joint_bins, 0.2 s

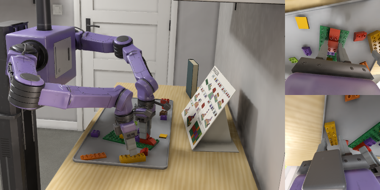R joints 78 67 85 115 -84 -79 -133, 480 -253 56, 19 9 -98, -44 90 0, 42. L joints 90 -6 69 62 75 86 26, 509 -93 50, 0 0 -100, -28 -96 0, 31. Torso joints 703. Base. Camera 688 -1427 655, -14 94 -31, 99 15 3

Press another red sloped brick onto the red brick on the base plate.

128 128 128 127 128 128 127 113 125 126 127 124 128 127 127 0 128 128 128 128
